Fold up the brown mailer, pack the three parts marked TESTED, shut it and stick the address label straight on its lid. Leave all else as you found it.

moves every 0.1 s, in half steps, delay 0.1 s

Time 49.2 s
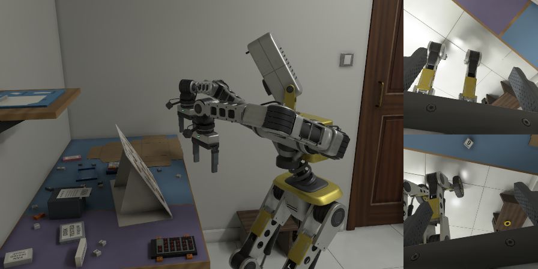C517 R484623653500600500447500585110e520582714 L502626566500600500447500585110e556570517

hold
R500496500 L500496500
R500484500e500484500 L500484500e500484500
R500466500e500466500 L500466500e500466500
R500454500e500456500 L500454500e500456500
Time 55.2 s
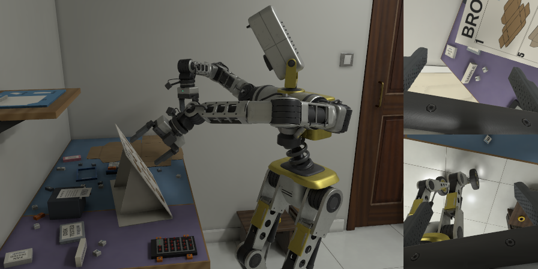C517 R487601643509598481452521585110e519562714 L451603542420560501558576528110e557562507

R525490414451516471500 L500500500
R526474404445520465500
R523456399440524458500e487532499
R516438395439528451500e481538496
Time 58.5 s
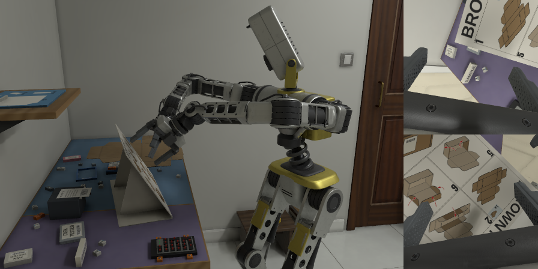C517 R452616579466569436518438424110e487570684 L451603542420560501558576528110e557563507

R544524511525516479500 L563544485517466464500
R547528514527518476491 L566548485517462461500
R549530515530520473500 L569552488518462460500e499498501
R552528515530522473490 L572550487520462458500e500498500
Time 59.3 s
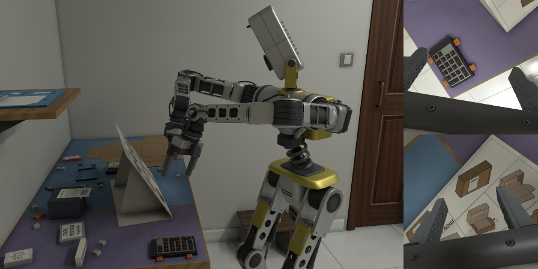C517 R472628585484596478477475406066e483563668 L479623537468594491558527577110e558563505

R546520512525516479500 L562540492517466464500
R534516510521512484500 L552532494514472470500
R520510505512508490500 L531518496508484483500
hold
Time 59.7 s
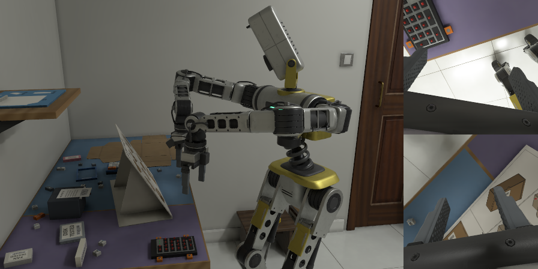C517 R482632588498600499463498407060e481563659 L493632535497600499540502592110e559568504

hold
hold
hold
B500500496
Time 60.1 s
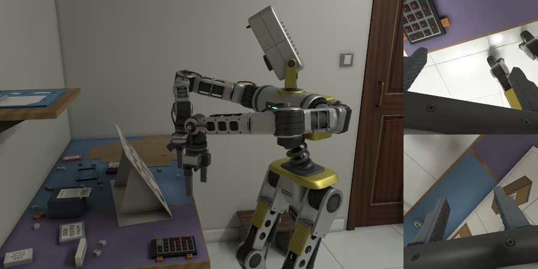C517 R483633588500600500461500408060e481563658 L494633535499600500538500593110e559568503

B500500490
B500500482
B500500475
B500500468
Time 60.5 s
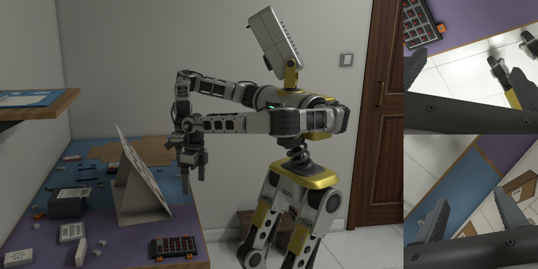C517 R482633592500600500458500409060e483563662 L491633539499600500542500591110e556568504

R500500503 L500500503 B500500462
B500500456
B500500450
B500500444
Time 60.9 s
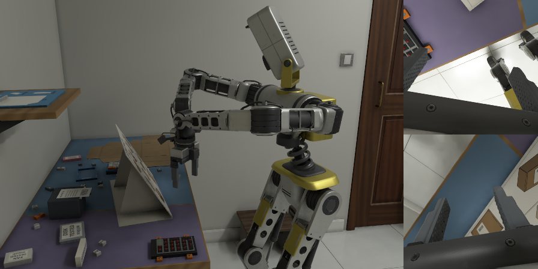C517 R481633607500600500447500415060e489563675 L483633552499600500553500585110e544568510

B500500438
L499500501 B500500434
B500500430
B500500426
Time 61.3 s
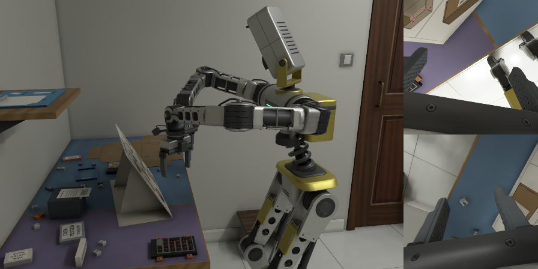C517 R482633629500600500431500427060e503563693 L474633575499600500568500573110e526568521

B500500423
B500500421
R501500501 B500500420
B500500419
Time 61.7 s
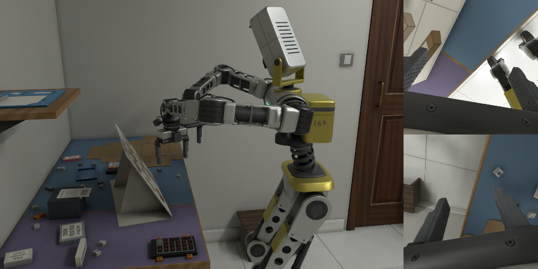C517 R490633655500600500416500446060e526563712 L470633604499600500584500555110e507568539

B500500418
B500500418
B500500419
B500500421
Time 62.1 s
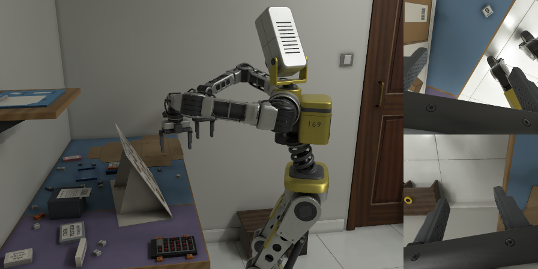C517 R505633679500600500405500469060e554563725 L472633636499600500595500532110e492568563

B500500423
B500500425
B500500428
B500500433
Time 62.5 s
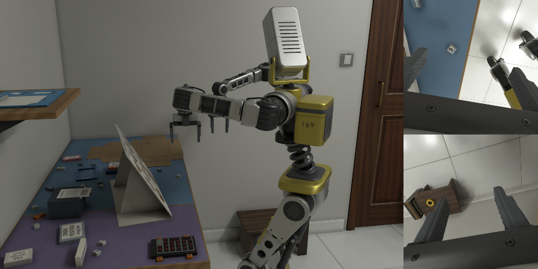C517 R527633700500600500400500495060e590563732 L484633666499600501600500506110e483568594

B500500438
B500500442
B500500447
R499500499 B500500453
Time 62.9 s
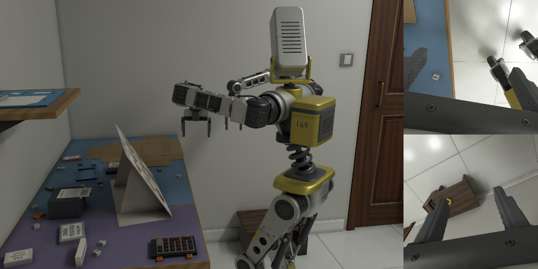C517 R544633710500600500401500513060e612563730 L496633685500600501599501488110e482568615

L499500499 B500500460
B500500466
B500500473
B500500480
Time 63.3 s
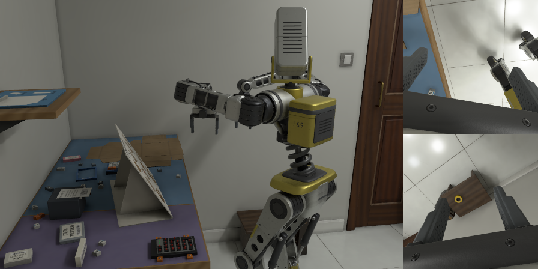C517 R554633715500600500403500523060e622563728 L504633694500600501598501478110e483568624

L499500499 B500500487
R497498500
B504500499
B513500500
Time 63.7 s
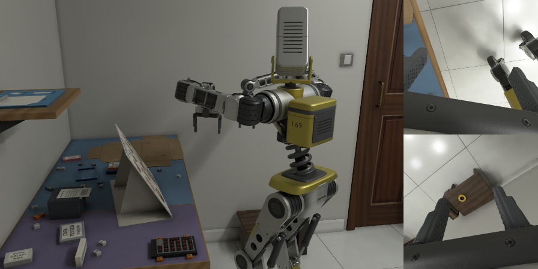C517 R558633716500600500403500526060e627563727 L506633697500600501597501475110e484568629

R499502501 B523500500
L497502503499500499500 B533500500
B543500500
B551500500
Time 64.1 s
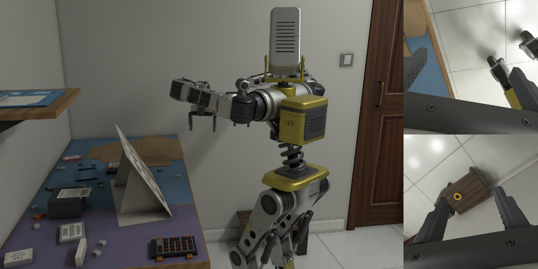C517 R549632727500600500403500526060e618563738 L497632708500600501597500475110e475568640

B557500500
B561500500
L500502500 B564500500
B566500499
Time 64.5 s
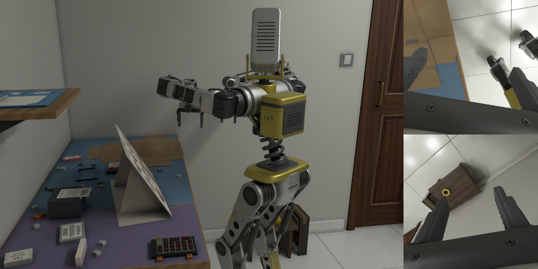C517 R534633745500600500403500526060e606563753 L483633726500600500597500475110e462568655

B566500499
B564500500
B560500500
B554500500
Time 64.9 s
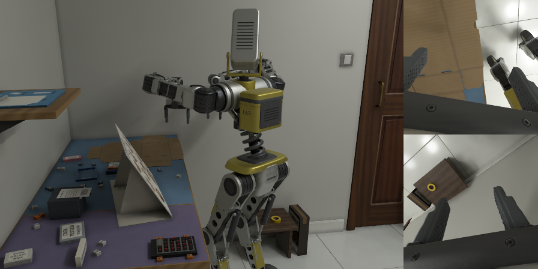C517 R515633767500600500403500526060e587563776 L464633749500600500597500475110e444568678

B548500500
L501498499 B540500500
B531500500
B522500500
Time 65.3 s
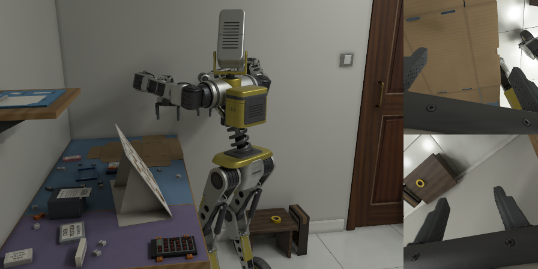C517 R503633783500600500403500526060e573563793 L451633765500600500597500475110e430568695

B512500500
B503500504
B499500515
B499500531
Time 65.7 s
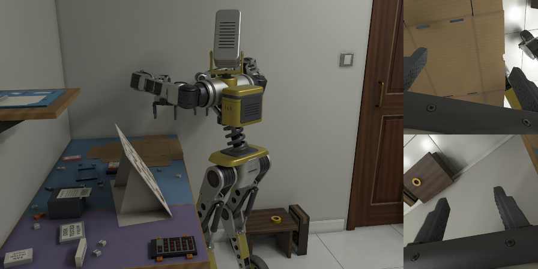C517 R498633786500600500403500524060e567563798 L447633766500600500597500476110e426568697

R497500500 B500500546
R497500500500498500500 L496502499 B500500557
R499500499 B501500564
B501500567
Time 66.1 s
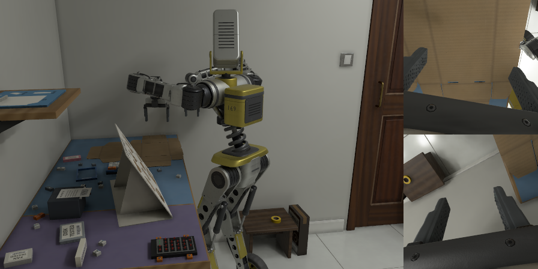C517 R483633779500600500400500510060e554563801 L436633752500600500600500490110e425568684

L500500500 B500500566
R500500500 B500500560
B500500551
B500500538
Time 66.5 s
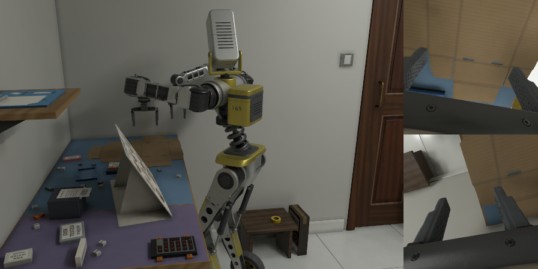C517 R463633766500600500401500488060e524563801 L423633730500600501599500512110e426568658

B500500523
R501500501 L501500501
R503500503 L502500504
hold
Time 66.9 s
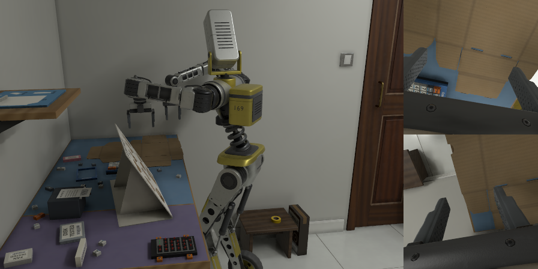C517 R460633763500600500401500484060e519563801 L421633725500600501599500516110e427568653

L500500500
hold
hold
hold
R504526496499500501500 L500526506
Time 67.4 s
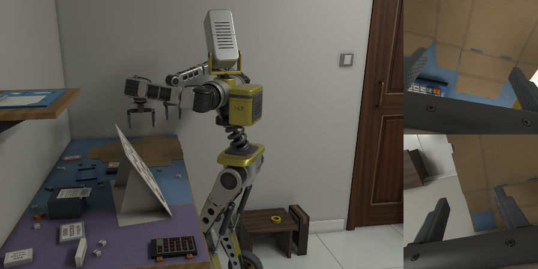C517 R460633763500600500401500484060e520563801 L421633726500600500599500515110e427569654

R508552491499500504500 L501552514503500500500
R514574488500500506500 L499574521504500501500
R515584487500500506500 L499584521506500503500
R516588485499502507500e493536502 L501588523506502500500e502546521
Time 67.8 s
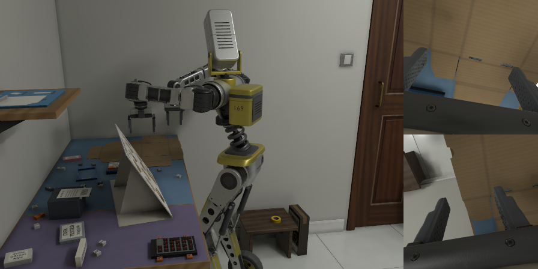C517 R462643761497600500401497484060e520568802 L421643728500600502599500516110e427574656

R514586485 L501584523506502500500e508546524
R512572487499500504500 L501572520504500501500e509542519
R510552490499500504500 L499554513504500501500e508528512
R505526494 L499528507e505514507
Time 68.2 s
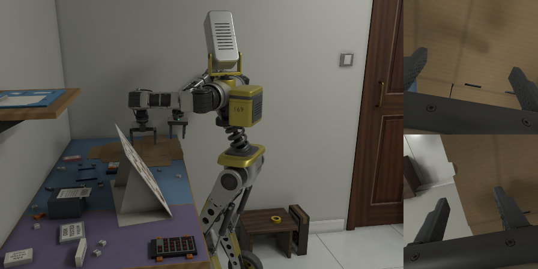C517 R465661758494600499401494485060e518576802 L421661733499600505599500515110e429585661

hold
hold
hold
R500500500
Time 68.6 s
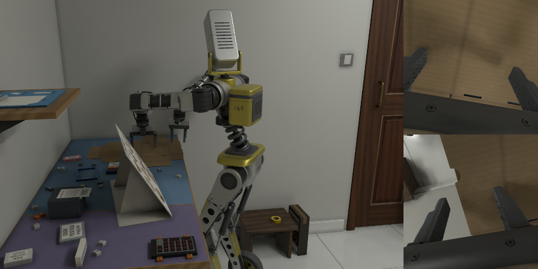C517 R466665758492600499401492485060e518578802 L421665734499600507599500514110e430587662

hold
R499506501500500508500 L500510500
R500516503498500523500 L501528501
R500522500495500528500 L501542501
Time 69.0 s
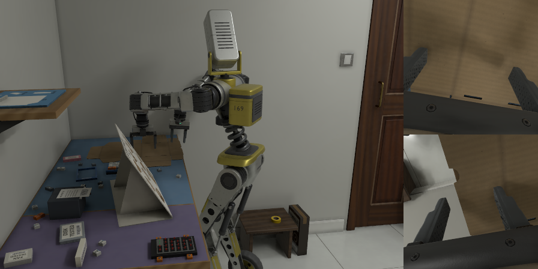C517 R466666758485599498402484485060e521579803 L421668734499600507599500515110e430588663

R496522499494500530500 L501544501
R490518499497500521500 L500534500
R484510499499500510500
R476504499
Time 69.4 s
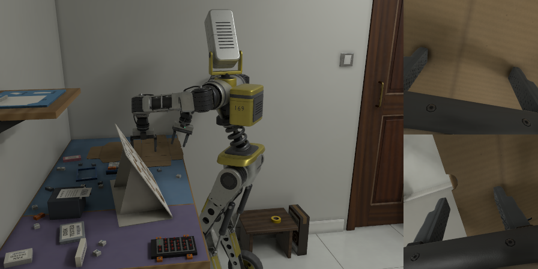C517 R464670757469595496406469486060e525583805 L421670734499600507599500515110e431590664

R474502498
R480494498 L500534500
R482480499
R482468499
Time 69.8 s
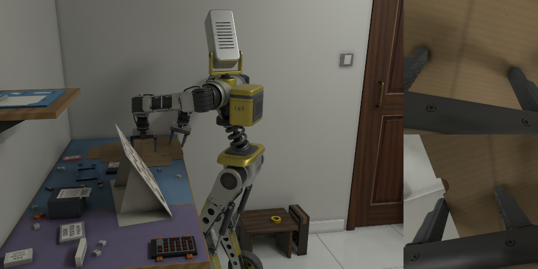C517 R462669757470595496406470486062e523583804 L421670734499600506599500515110e431591664

R482462499497500506500
R477458498496500513500
R473454497497500521500
R463460496493498513500
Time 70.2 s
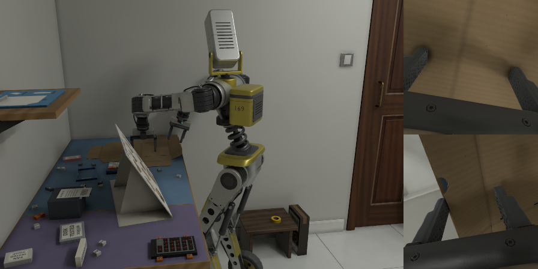C517 R460660757463593495408463487062e527580806 L421670734499600506599500515110e431591664

R453474495488496489500
R446486496488494469500
R449490499489494462500
R455496499489496462500
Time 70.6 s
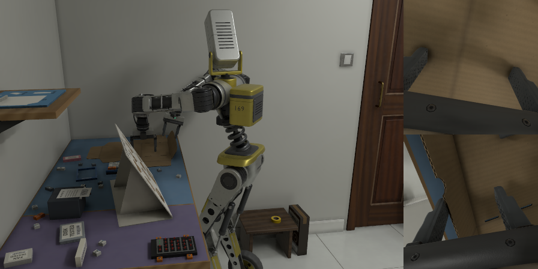C517 R452656756478597488404476486061e520576803 L421670734499600506599500515110e431591664

R459500500489498462500e429506459
R455506502488498469500e436516460
R442512504482498484500e455530466
R439522506483500495500e461538469
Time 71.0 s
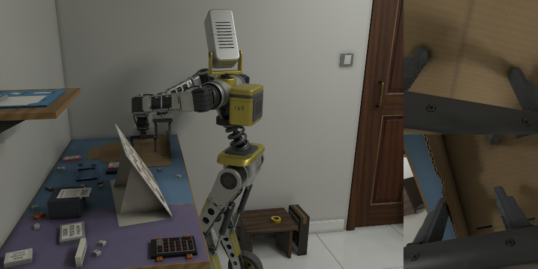C517 R442657756504597477401501485061e503580793 L421670734499600507599500515110e431590664

R443532502e466534469
R459530500e471522473
R477518501
R497500506
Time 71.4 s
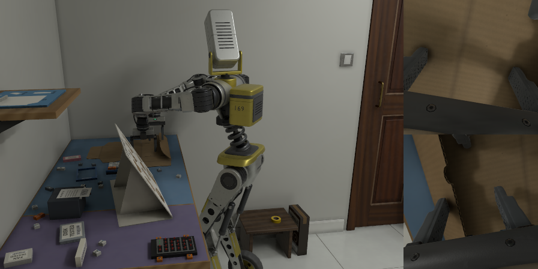C517 R435661755505596473401501486062e498585788 L421670734499600506599500515110e431591664

R514482508503500503500
R529464513507500504500
R539454517513500504500
R543450524516500504500
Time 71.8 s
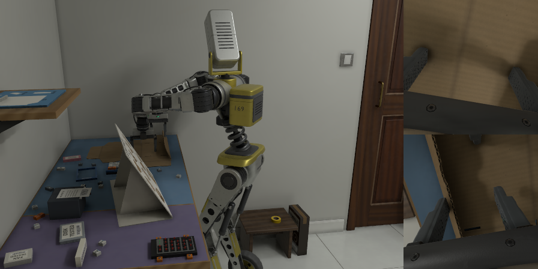C517 R440656757503597478401500486060e501581791 L421670734499600506599500515110e431591664

R548450531520498502503e543442527
R547456535523498502510
R541466538526500502500
R528480532518502501500
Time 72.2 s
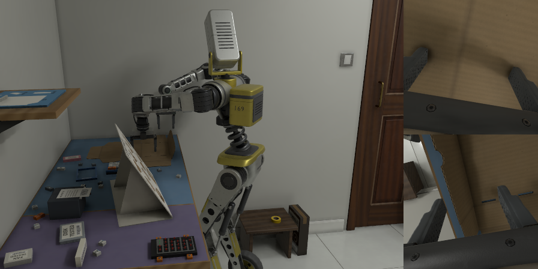C517 R452644765500600496401499485070e512568798 L421670734499600506599500515110e431591664

R510492515508500500500
hold
hold
hold
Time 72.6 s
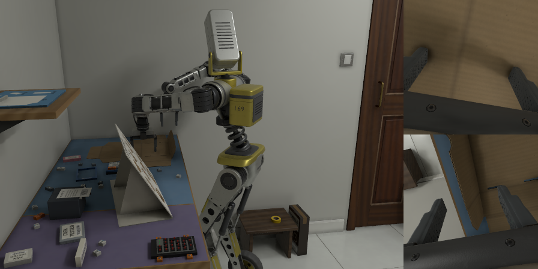C517 R453643766499600500401499485070e514566799 L421670734499600506599500515110e431591664

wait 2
R495506506
hold
R494504503
hold
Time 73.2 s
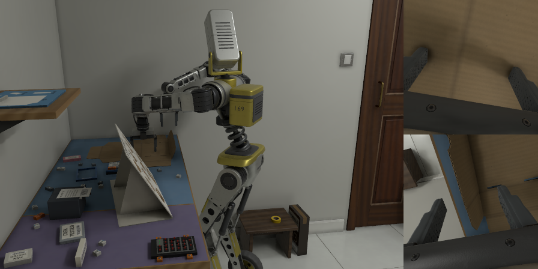C517 R453643767500600500401500485070e514566799 L421670734499600506599500515110e431591664

hold
R497504509497522500500 L501502499
R496506516494548500497 L503468497501498499500
R498506520494572500500e512500505 L510428495501488501500e489450479
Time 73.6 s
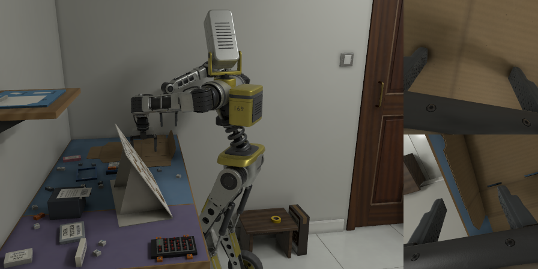C517 R452644769500600498400500503070e515567800 L421668734500600506599499515110e430589663

R501504523493588502500e513496507 L522408491502474504500e486434476
R498506526492592500500e519498509 L539428479502448504500e486442474
R497508527492592500496e519504509 L557452471500424506500e491454478
R498508526492594500500e519504509 L567464466500414506500e497458486
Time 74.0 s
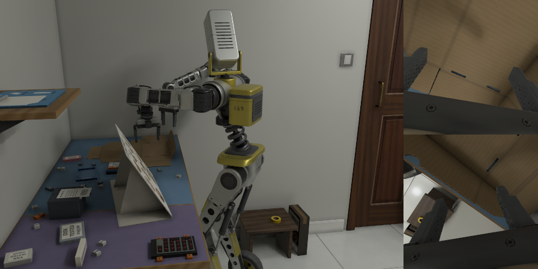C517 R452645774496600494425501566063e518567801 L429652730493600506586503550110e428576657

R500506527492594500500e519502509 L568466465500410506500
R497506527490594502500e517500508 L570472469502410507500
R497508527490594502496e516500506 L571480476505410510500
R498506528492594500500 L572492485509410511500
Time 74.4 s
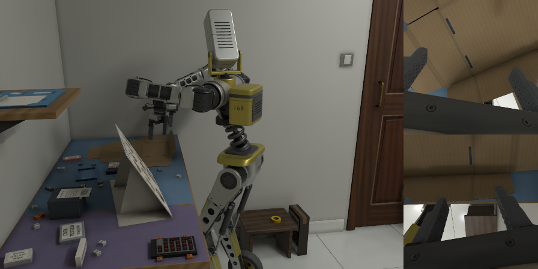C517 R452647780490599491487507599059e522567803 L445645723485599501535505593110e429569658

R498506528492594500500 L573502492513412515500
R497508530493594502500 L575510499515412519500
R497510530492596500497e507492501 L577514503518414522500
R498518528492590500500 L555528502515430519500
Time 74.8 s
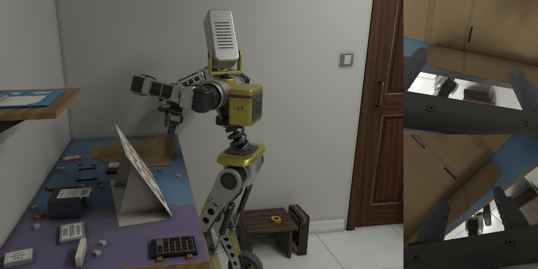C517 R451648785485599494548512587056e525568804 L459646722473596498478496597110e432568667

R498532523493576502500e500518503 L523548499509456511500
R499548516494552500500e499534504 L497560497504478504500
R499560507497522500470e493536502 L486560498501492501500
R493546499 L479540497503498494500
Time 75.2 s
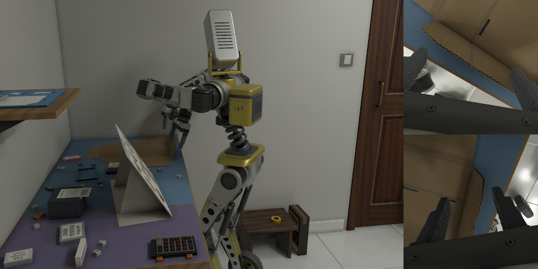C517 R451658790483598497583516553028e524572804 L463658722466594495451487586110e437576677

R481518494500500500472 L472512495504500484494
R471498490501496501500 L463494490504496481500
R471498487503490500500 L458488486506486484480
R481504491503490497500 L460490485507486487500e478492450
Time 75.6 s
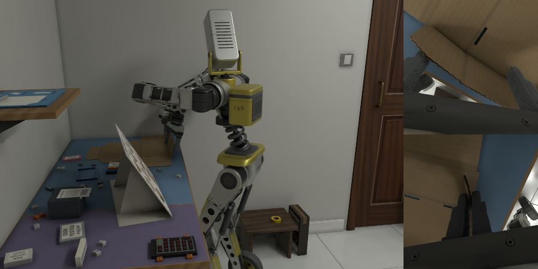C517 R446659788481598497582517554004e521574803 L457659720476597496447490585090e432577670

R493506496503494497500 L468496484504494490472
R494504495504482498500 L478498485501498493500
R488504489507458501500 L484498488500500497471
R485502484511442502500e483500492 L488498489
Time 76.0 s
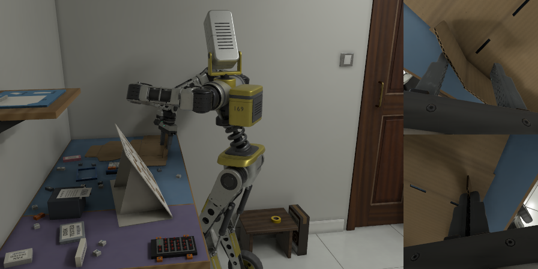C517 R443658787483598497575515564002e517575802 L451658717483599498442492581043e428576660

R485502481513434501500e480496489 L493500493499500501471
R488504478513430501500e480498489 L497500494497508500500
R492504476513430501500 L500500497497522500500
R498504479513436501500 L499500501494532500500
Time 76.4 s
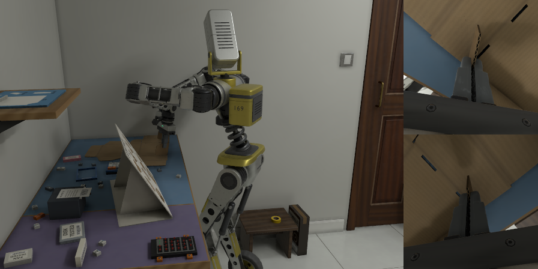C517 R439657781483598497530508595002e512574799 L449658715483598498449493586002e428575658

R502506483513446501500 L499502507491540497500
R505506483513442501500 L496502516489554498500
R506508479513430501500 L495500526489568498500
R510508474516420501500e496498496 L496500534486578498500e510494528
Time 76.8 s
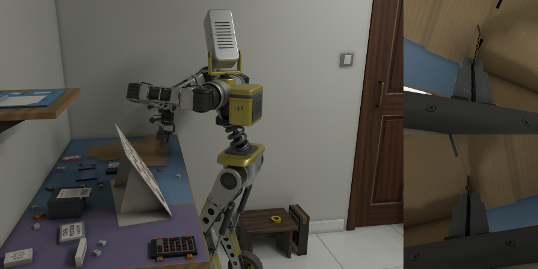C517 R439657776482598498493501600002e511574799 L449658718483599497479499598002e428575660

R516508474516414501500e497496497 L497502538486582498500e513496534
R520510478516412501500e501496501 L500502541487582499500e515496533
R525510482517412502500e507496504 L504504545489582500500e517500538
R528510488517414502500e510496507 L507506545492580500500e518502536
